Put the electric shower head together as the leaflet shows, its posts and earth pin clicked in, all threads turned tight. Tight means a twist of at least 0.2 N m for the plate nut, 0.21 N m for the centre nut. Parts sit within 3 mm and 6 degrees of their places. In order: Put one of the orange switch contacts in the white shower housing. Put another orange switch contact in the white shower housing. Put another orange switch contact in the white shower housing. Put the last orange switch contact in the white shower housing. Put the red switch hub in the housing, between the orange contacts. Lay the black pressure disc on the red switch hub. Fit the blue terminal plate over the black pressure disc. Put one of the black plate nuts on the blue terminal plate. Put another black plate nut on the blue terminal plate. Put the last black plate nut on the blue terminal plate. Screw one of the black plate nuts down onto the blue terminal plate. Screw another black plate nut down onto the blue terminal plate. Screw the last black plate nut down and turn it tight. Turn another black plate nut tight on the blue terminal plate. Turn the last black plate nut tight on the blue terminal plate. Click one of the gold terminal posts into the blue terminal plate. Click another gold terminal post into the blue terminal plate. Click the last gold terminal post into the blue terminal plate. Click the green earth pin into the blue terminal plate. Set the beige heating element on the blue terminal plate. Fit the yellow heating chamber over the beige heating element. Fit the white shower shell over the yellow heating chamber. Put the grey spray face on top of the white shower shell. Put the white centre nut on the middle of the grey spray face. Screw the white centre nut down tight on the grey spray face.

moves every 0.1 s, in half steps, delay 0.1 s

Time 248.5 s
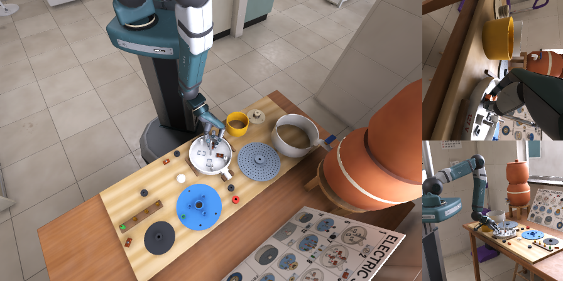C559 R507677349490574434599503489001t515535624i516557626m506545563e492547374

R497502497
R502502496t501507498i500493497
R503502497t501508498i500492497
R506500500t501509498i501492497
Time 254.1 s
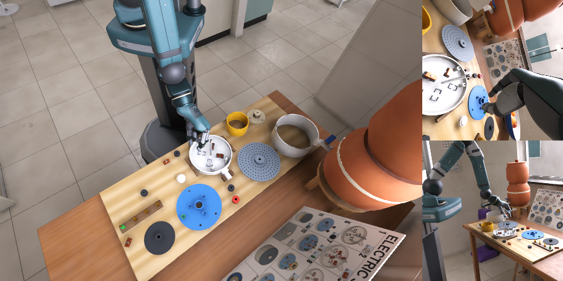C559 R487643324481592467574491434008t516530625i515564626m507543574e461512381

R404500382515560475500
R404500385515558475500
R402502386512554475500
R402510389510552476500
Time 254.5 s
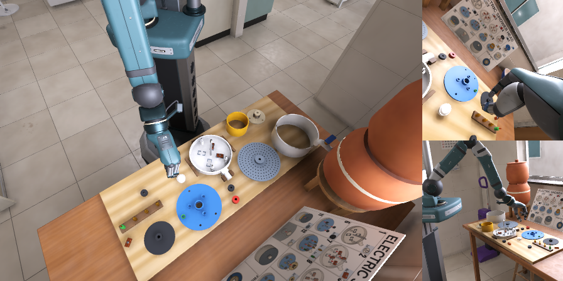C559 R468643301489598485538490408008t516530625i515564626m507543574e450516373

R406532393509550475500
R412554399508548476500
R415572405506544478500
R420580410505542479500
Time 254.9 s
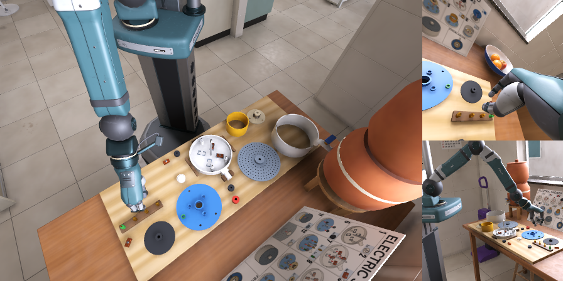C559 R451650279503600494502494400008t516530625i515564626m507543574e441531361

R428578422503536480500
R436568433502530484500
R453550451500522489500
R470534468500514492500
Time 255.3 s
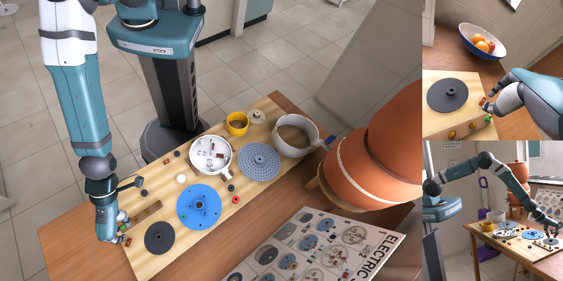C559 R438665264514599496477499403008t516530625i515564626m507543574e435549353

R482518484500508497500
hold
R497502500
hold
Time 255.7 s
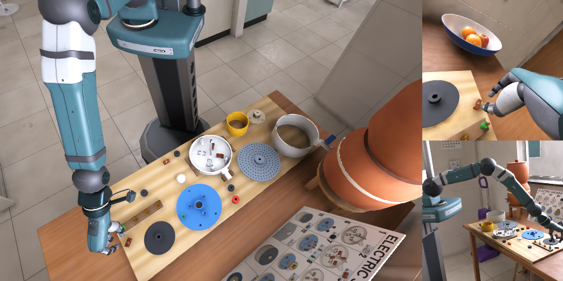C559 R435668261517598496472500404008t516530625i515564626m507543574e434553352

hold
hold
hold
R503506500499500499500t500491500i500508500
R507514499
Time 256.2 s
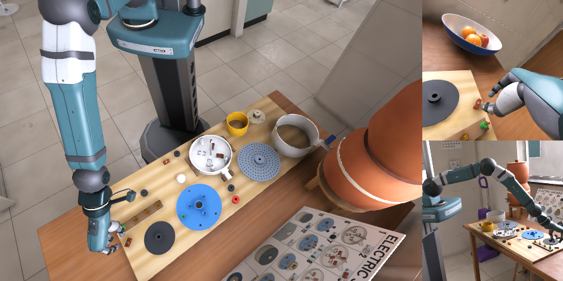C559 R435668261517598495472500404010t516529625i515565626m507543574e434553352

R509518497
R507516499500502497500
R506516497
R507518499
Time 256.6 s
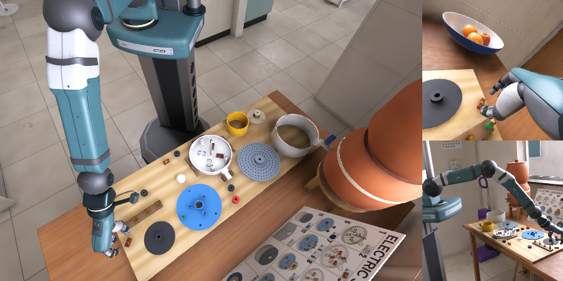C559 R437672260518598495471500404020t516522625i515571626m507543574e435556351

R507520499499500499500
R506520497499502499500
R504524499
R503524500
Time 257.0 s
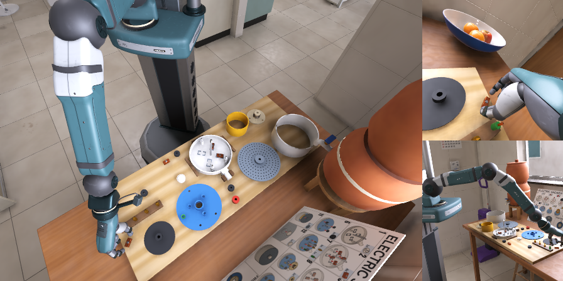C559 R438677260519598494471500404020t516522625i515571626m507543574e435560351

R501514501
R500506500
hold
hold
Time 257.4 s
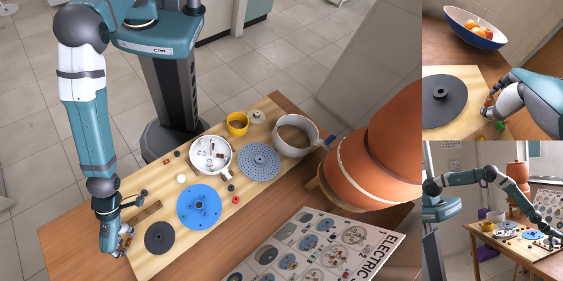C559 R439679260519598494471500404021t516521625i515571626m507543574e436562350

Rt500507500i500494500
hold
Ri500494500
Rt499506500i500494500
Ri500496500
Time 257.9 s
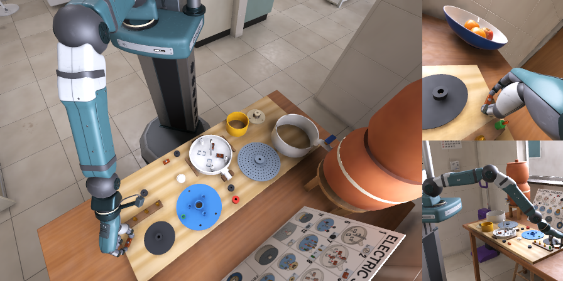C559 R439678260519598494471500404013t516526625i515566626m507543574e436562350

Rt500504499i500496499
R499502501499504499500t500504498i500496498m500500498
R497502503495516489500m500500497
R497502503491530476500m500500497
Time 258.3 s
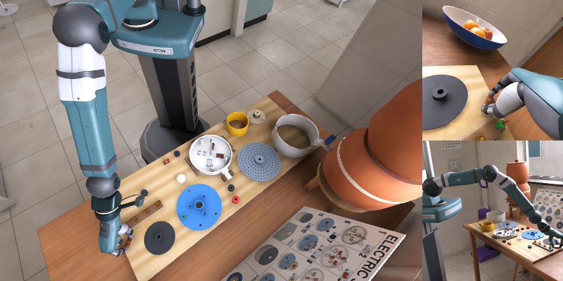C559 R438679260522597492466500406011t515527624i515565625m507543572e435562350

R496502504485538470500m500500497
R494504506481538468500
R496504507480536467500
R497504506479532470500
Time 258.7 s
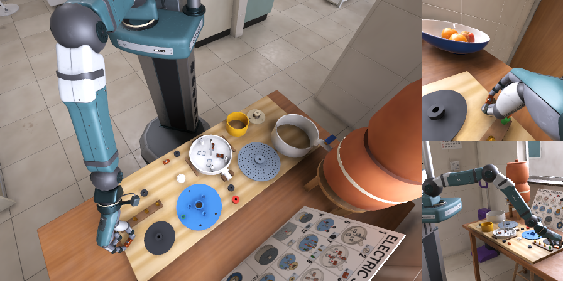C559 R438679260539588472442500418011t515527624i515565625m507543570e434562350

R498504504485518481500
Rm500501499
hold
hold
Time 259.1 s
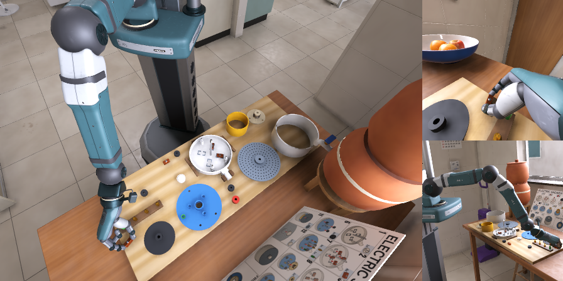C559 R438679261543582463436500423012t515527624i515565625m507544569e434563350

hold
Rt500503500i501497500
Rt500501500i500499500
Rt500499500i500501500
Rt500496500i500503500
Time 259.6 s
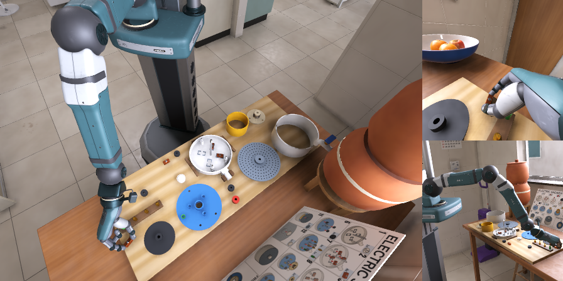C559 R438679261543582463436500423013t516527624i515566626m507544569e434563350

Rt500495500i500505500
hold
Rt499497500
Rt499497500
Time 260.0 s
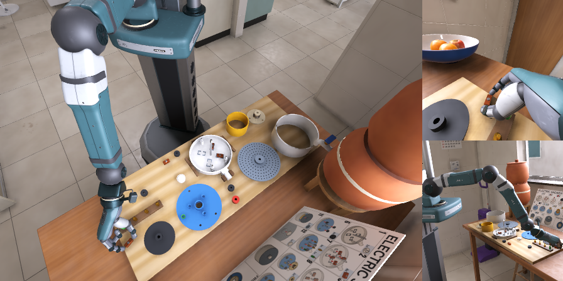C559 R438679261543582463436500423019t516523624i515571626m507544569e434563350

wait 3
R501500499t499498500
R503498497501498501500
hold
hold
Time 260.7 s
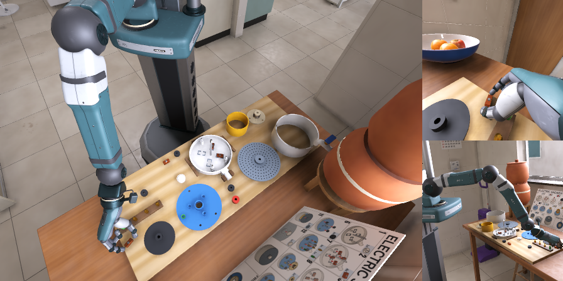C559 R439679260543583464437500423021t515521624i515571626m507544569e434563350

R500500500t500501500i500501500m500500503
Rm500499504
Rt500505501i500494500m499499505
Ri500494500
Rt500505500i500494500
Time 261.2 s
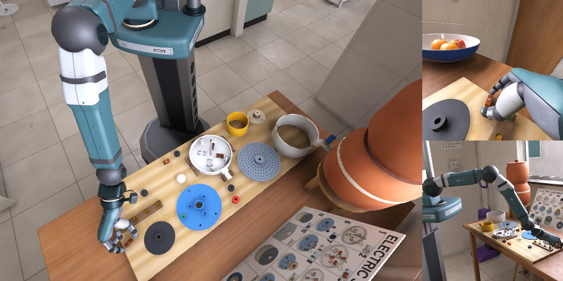C559 R439679260543583464437500423017t515523625i515568626m506543573e434563350

Rt499506500i500494500
Rt499506500i500494500
Rt500503499i501496499
Rt500509497i501490497m500500498
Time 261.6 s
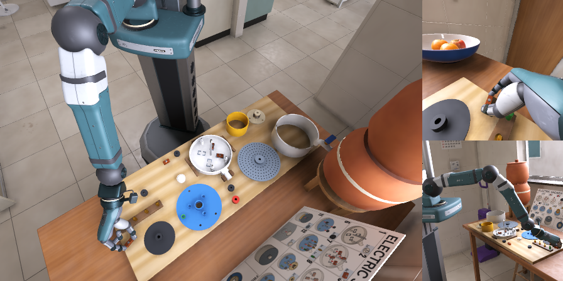C559 R439678260543583464437500423012t515527625i515564626m506543574e434563350

Rt501515495i502485494m500500497
R501498501t500510497i501491497m500500497
R510480510500498500500t500508498i501493498m500500497
R523462525500496500500m500500497
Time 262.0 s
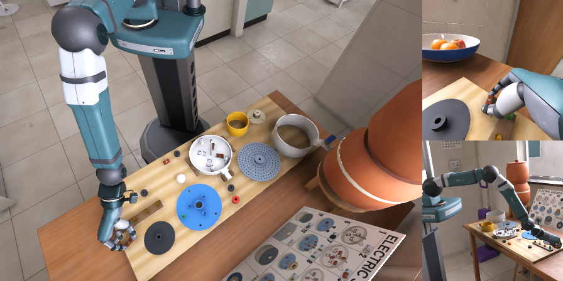C559 R439678261543583464437500423011t515527624i515563625m506543571e435561351

R547452549500494500500m500500497
R566454572501490499500t501509498i501492498m500500497
R580460584501486499500t501511497i502490497m500500497
R586468590501484499500t501512497i502488497m500500497
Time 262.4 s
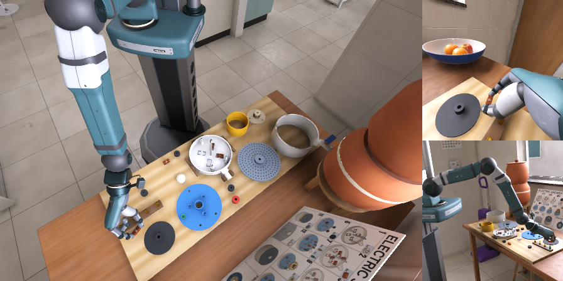C559 R449669272545583467441500419011t515527624i515563625m506544567e441546354

R590476591501484499500t501514497i502487496m500500497
R591484593501482499500t501515496i502485495
R593492591501482499500t502517495i503484494m500501498
R593500591500480497500
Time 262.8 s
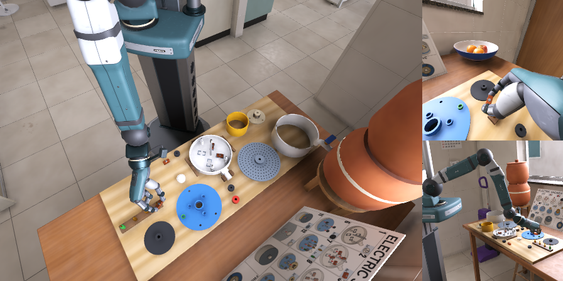C559 R467664292549583473451501413010t515527624i515563625m506544564e450538359

R593508594500478497500m500501499
R593514594501478499500
R591518590501476499500
R589522587501476499500
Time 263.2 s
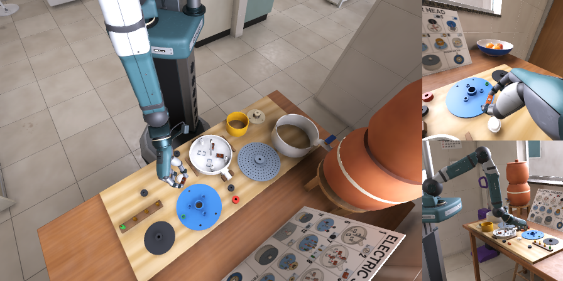C559 R485666311553582481465501407011t516528624i517563625m506545563e462537362

R579524580500478497500
R565522568500482497500
R550516549501486499500
R533510532501490499500t502515496i501485495
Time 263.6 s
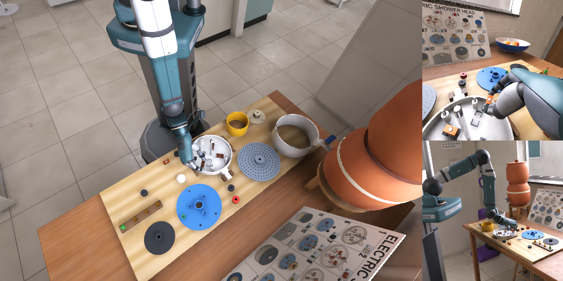C559 R499670327556582488478501402011t516528624i517563625m506545563e473541364

R518506516t502509498i500490497
R507502507t501507498i500493498
hold
hold
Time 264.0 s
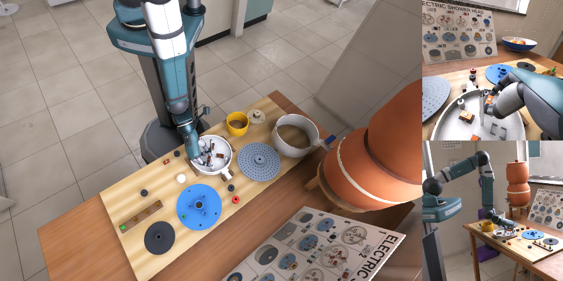C559 R502672330557582490481502402012t516527624i515563625m506545563e475542364

hold
hold
hold
R499514499500502497500
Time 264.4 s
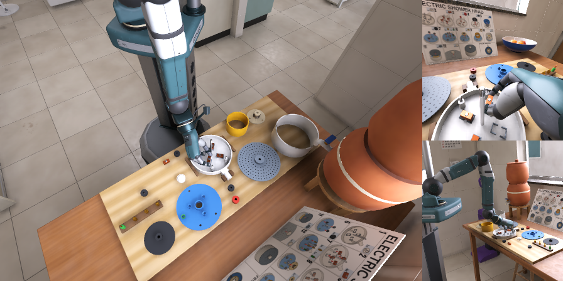C559 R502671330557582491481502402012t516527624i515563625m506545563e475542365

R500528497503506494500
R499528499
R499518499
hold
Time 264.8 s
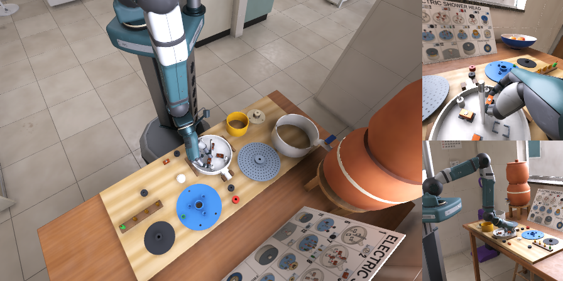C559 R503676330559580490479504402012t516527624i515563625m506545563e475547363

hold
hold
R499500501t500504499i500496499
Rt500501500i500501500
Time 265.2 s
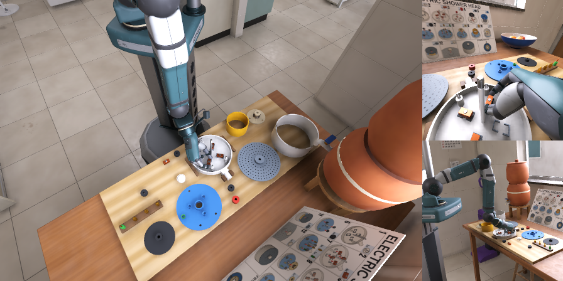C559 R502677330559580490479503402012t516527624i515564625m506545563e475547363

Rt500498500i500502500
Rt500498500i500502500
Rt500498500
hold
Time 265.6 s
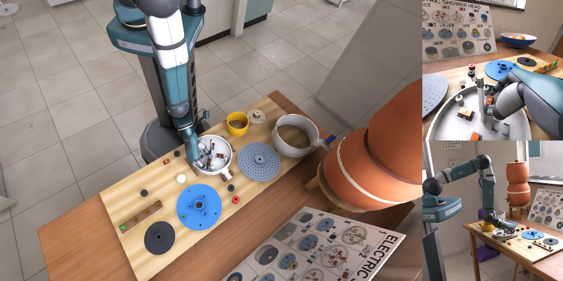C559 R502677330559580490479503402015t516526624i515566625m506545563e475547363

hold
hold
R484482501498498504500t501497500
R469466502497496511500
R452462502494486525500t500499500i500502500m500500502
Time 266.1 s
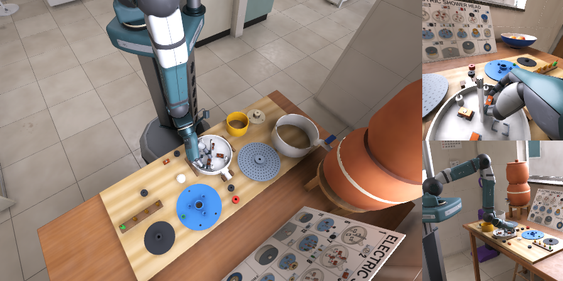C559 R501674330557582490479502402016t516524624i515566625m506545563e473543363

R441468501492476538500t499501500m500499505
R436476500492470544500m500497506
R435484501493468545500i500501500m500499506
R433490503493468545500m500501504
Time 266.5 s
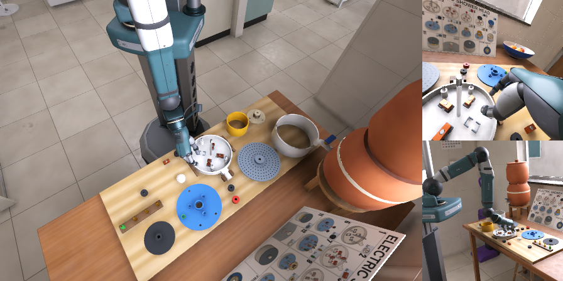C559 R488669330534594493497493400016t515524624i515568625m506542568e465534365

R432494501495468544500m500501504
R431498503498466544500m500500502
R433500503499466542500m500500502
R441500501499470537500m500500502
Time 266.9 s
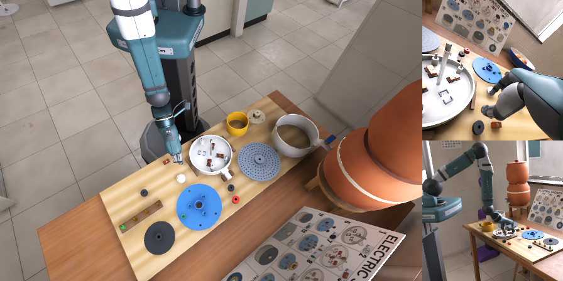C559 R472668331505600494524493403016t515524624i515569625m506543572e458529365

R450500500501474530500
R462500501501482521500
R473500501500488514500
R486500500501494507500
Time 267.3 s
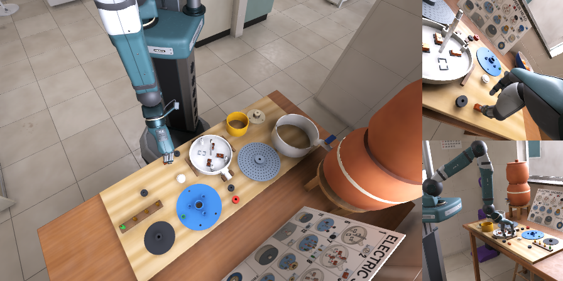C559 R463668331486599493540499408016t515524624i515569625m506543574e453528365

hold
R500500500500500500500
hold
R499500501
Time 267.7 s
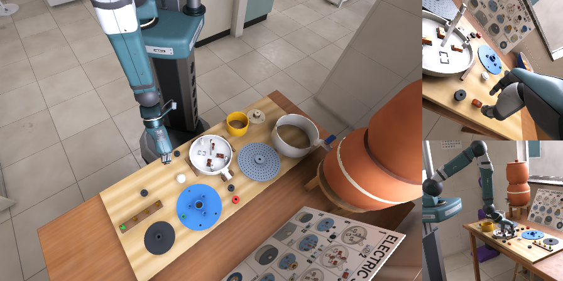C559 R461668331484598493542500409016t515524624i515569625m506543574e453528365

hold
hold
hold
R500510500499498501500t500501500i500498500
R500518500t500506499i501493498m500500499
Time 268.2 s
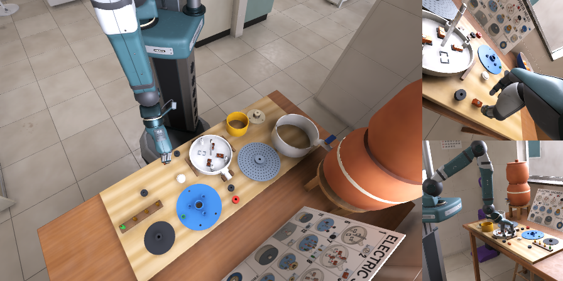C559 R461668331484598493542500409016t515524624i515569625m506543574e453528364

R500524500500496503500t500501500i500498500m500501500
R500524500500496503500t501507499i501493499m500500499
R499526501499496501500t500499500i500501500m500500501
R500526503499498501500t500506499i500494499m500500499
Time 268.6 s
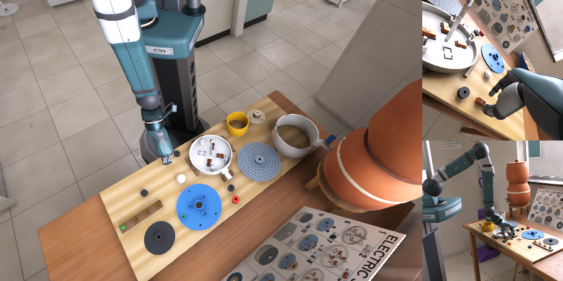C559 R461673331483598492544500410009t516529623i516563625m506543573e454533361

R500526500t500499500i499500500m500500501
R500522500t500506499i500494499m500500499
R500514500t499497501i499504501m500500501
hold
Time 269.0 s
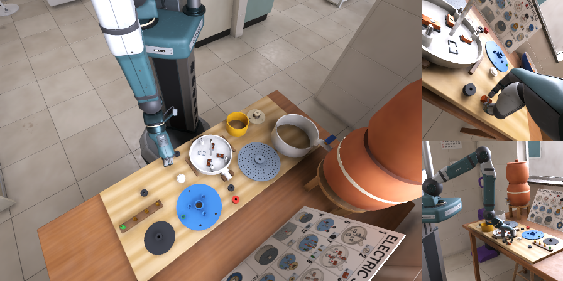C559 R461678331482598491545500411004t516532623i516560624m507543573e454538359

hold
Rt500498501
Rt500504500i500496500
Rt500505500
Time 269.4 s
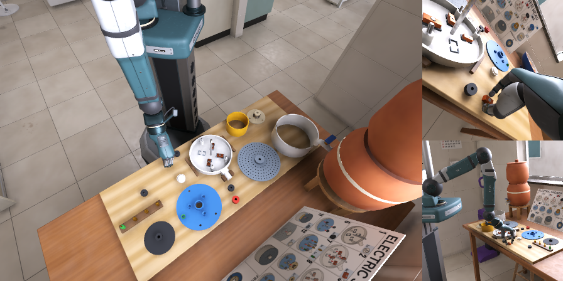C559 R461678331482598491545500411010t515529624i515564625m507543574e454538359

Rt500505500i500495500
Rt500504500i500495500
Rt500504500
Rt500504500i500495500
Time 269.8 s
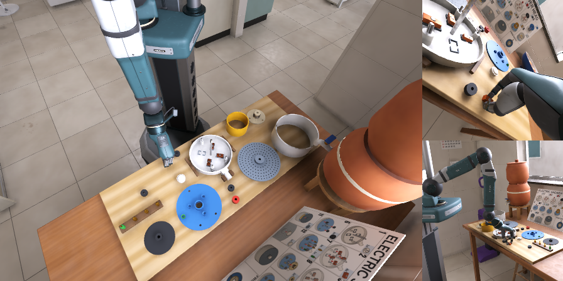C559 R461678331482598491545500411002t515534624i516559626m507543574e454538359

Rt500502499i500497499
Rt501503499i501496499m500500497
R500502500501502499500t501505498i501495498
R496500498505520487500i501495499m500500497
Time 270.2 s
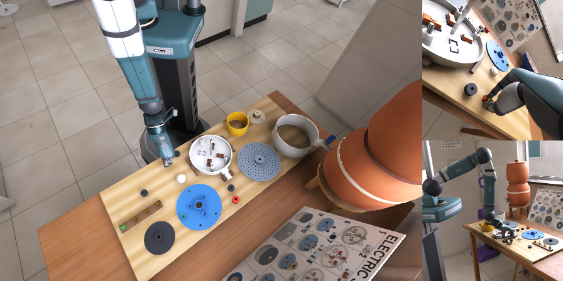C559 R461678331483598492544500410001t515534624i516558626m507543572e454538359

R494500497511540473500m500500497
R494500497511552465500
R493500498507554463500
R492502500502552465500
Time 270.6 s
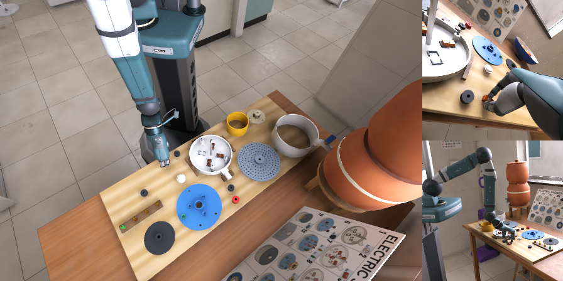C559 R461678331504600500512500401001t515535624i516558626m507544569e452538359

R491502503501552463500
R491502503497550462500
R491502503492550460500
R493504504488546459500
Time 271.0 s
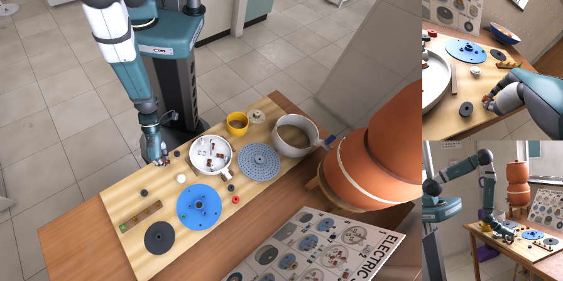C559 R461678331530595492475500403001t515535624i516558626m507544569e450542357

R494504506487542463500
R494502506491526476500
R497502503
hold
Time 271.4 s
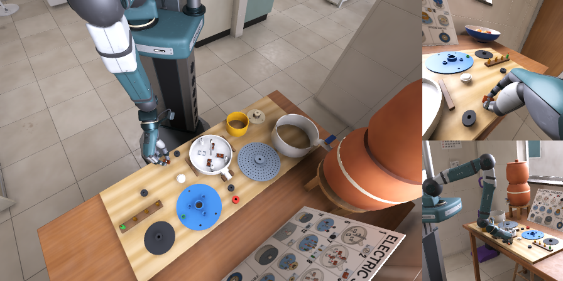C559 R460679331544587479456500410001t515535624i516558626m507544569e449547354

hold
Rt500503500m500500499
Rt500501500i500499500m500500499
Rt500499500i500501500m500500501
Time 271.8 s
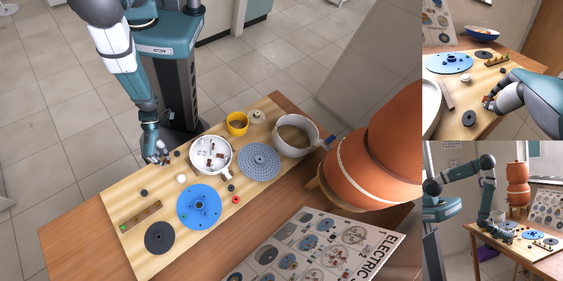C559 R460679331544587479456500410001t515534624i516558626m507544568e449547354

Rt500497500i500503500m500500501
Rt500495500i499505500
Rt500492500i499509499m500500502
Rt500491500i499509499
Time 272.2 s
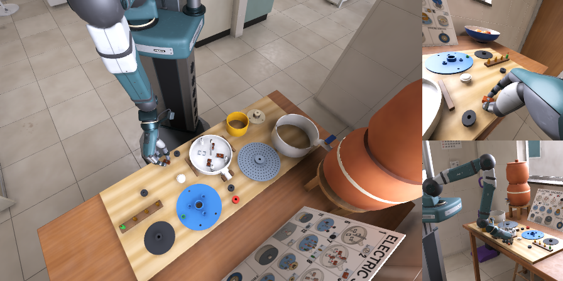C559 R460679331544587479457500410008t516530624i516562626m507544570e449547354

Rt499493500i499508499m500499503
Rt499495500i499501500m500500502
Ri500498500m500500502
hold
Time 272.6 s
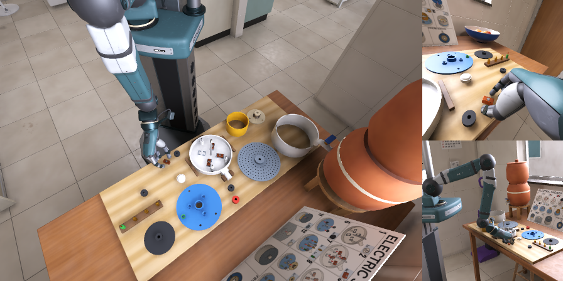C559 R460679331544587479457500410017t515523624i515568625m507543573e449547354

Rt500501500i501499500
Rt500505500i500498500m500500499
Rm500500497
hold
R500500500499502499500t500504499i501497499m500500497
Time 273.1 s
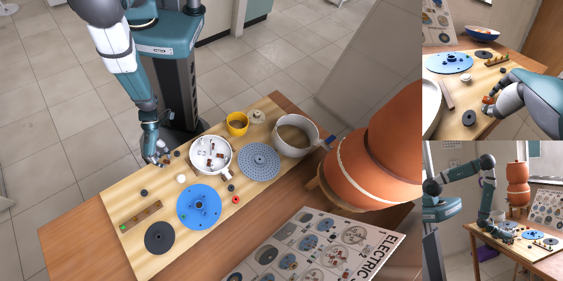C559 R460679331544587479457500410012t516527624i515566625m507543571e449547354

R500500500495506491500
R501500501492512486500i500498500m500501498
Rt500501500
Rt499499501i499502501m499500505
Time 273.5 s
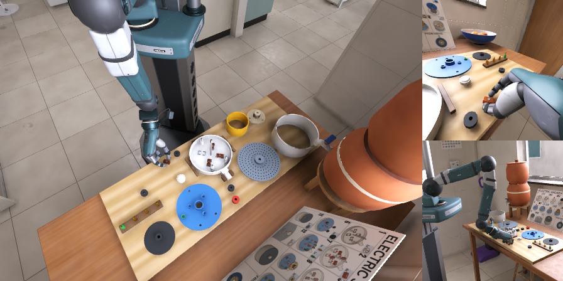C559 R461679331548583473452500413008t516530623i516563625m507544568e449550354

R500500500499500499500t499498501
hold
Ri500501500
Rt500505500i500495500
hold
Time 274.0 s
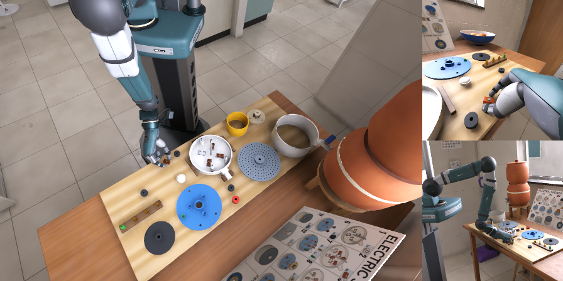C559 R461679331549583473451500413011t515528624i515566625m506543574e449551353

Rt500505500i500495500
Rt500504500i501494500
Rt500504500i501495500
Rt500504500
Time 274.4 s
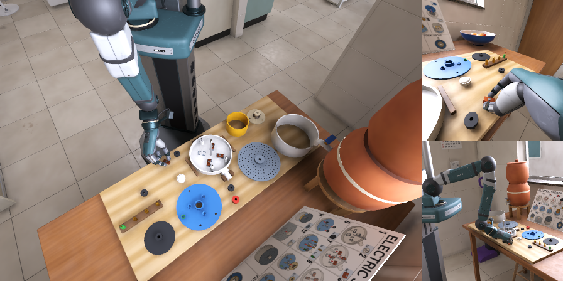C559 R461679331549583473451500413002t515534624i516559626m506543574e449551353

Rt500503499i500496499
Rt501507497i501492497m500500498
R500496500t501510496i502489495m500500497
R508480503500498500500i502490496m500500497
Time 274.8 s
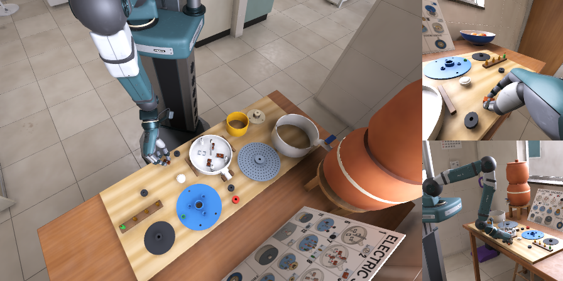C559 R461679331549583473451500413001t515535624i516557626m506544573e449550354

R522462506500494500500t501511497m500500497
R553450513501486499500i501490497m500500497
R582452519501478499500m500500497
R600470526500474497500
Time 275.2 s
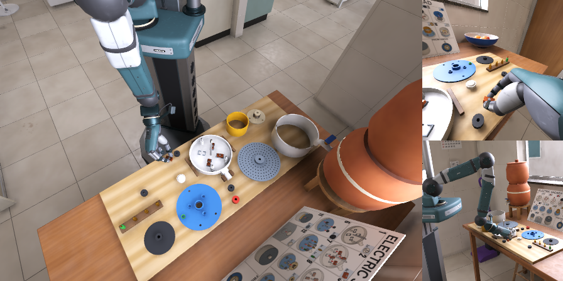C559 R468670333551583477457500409000t515535624i516557625m506544569e456541358

R605492527500472497500m500500497
R596508525500476497500
R580516520501480499500m500500497
R558514514501486499500
